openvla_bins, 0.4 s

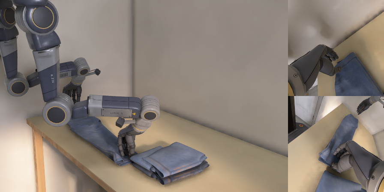R -64 221 1212, -1 97 24, -60 -20 77, 26, tips 15 26 124, 21 68 125, 4 67 125, -13 68 122, -28 70 109. L -357 37 1683, -2 97 24, 60 20 -77, 29, tips 15 -25 125, 21 -69 125, 4 -68 126, -13 -69 122, -28 -71 109. Base. Camera 533, 1 -97 -24

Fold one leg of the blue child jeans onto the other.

127 130 129 128 128 128 69 128 128 128 128 128 128 128 128 128 128 128 128 128 128 128 128 128 128 128 128 128 76 128 128 128 128 128 128 128 128 128 128 128 128 128 128 128 128 128 128
